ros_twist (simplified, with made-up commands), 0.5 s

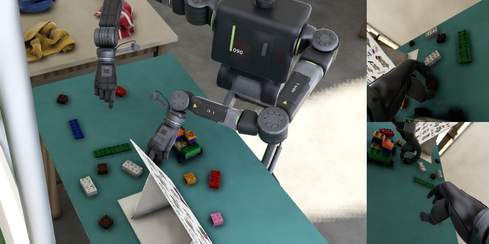R 344 -398 103, 0 0 -100, 86 51 0, 28, tips 15 17 124, 15 76 125, 6 44 74, -10 40 66, -21 39 59. L 440 -160 26, 0 0 -100, -99 17 0, 44, tips 15 -17 124, 23 -76 125, 6 -76 125, -10 -40 66, -22 -39 60. Base. Camera 1529 339 1341, -68 -26 -69, -43 90 8

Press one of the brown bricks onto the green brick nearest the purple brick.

right_twist: {linear: {x: 0.000, y: 0.000, z: 0.000}, angular: {x: 0.00, y: 0.00, z: 0.00}}
right_gripper: {position: 0.028}
right_thumb: {thumb_x: 0.000, thumb_y: 0.000, thumb_z: 0.000}
right_index: {index_x: 0.000, index_y: 0.000, index_z: 0.000}
right_middle: {middle_x: 0.000, middle_y: 0.000, middle_z: 0.000}
right_ring: {ring_x: 0.000, ring_y: 0.000, ring_z: 0.000}
right_little: {little_x: 0.000, little_y: 0.000, little_z: 0.000}
left_twist: {linear: {x: 0.000, y: 0.000, z: -0.004}, angular: {x: 0.00, y: 0.00, z: 0.00}}
left_gripper: {position: 0.034}
left_thumb: {thumb_x: 0.000, thumb_y: -0.012, thumb_z: 0.000}
left_index: {index_x: 0.000, index_y: 0.009, index_z: 0.000}
left_middle: {middle_x: 0.000, middle_y: 0.010, middle_z: 0.000}
left_ring: {ring_x: 0.000, ring_y: 0.000, ring_z: 0.000}
left_little: {little_x: 0.000, little_y: 0.000, little_z: 0.000}
cmd_vel: {linear: {x: 0.000, y: 0.000}, angular: {z: 0.000}}
